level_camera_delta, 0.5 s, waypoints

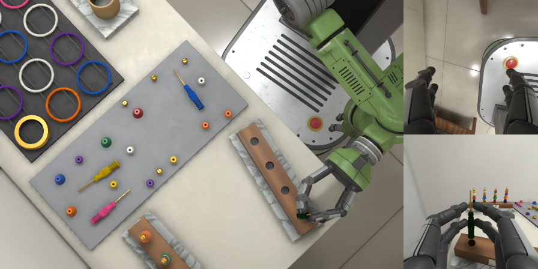R 204 1247 29, -69 0 -72, -72 0 69, 8, tips 18 -12 146, 18 12 146, -18 13 147, -18 -13 147. L 427 1753 246, 18 98 -10, -79 20 57, 126, tips 18 74 147, 18 -74 147, -18 -74 147, -18 74 147. Base. Camera 2146, 0 99 14, 100 0 0

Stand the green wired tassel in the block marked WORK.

R499510500501500500500t500501500i500500500m500496498r500505498 L500500500500500500500 B500500500
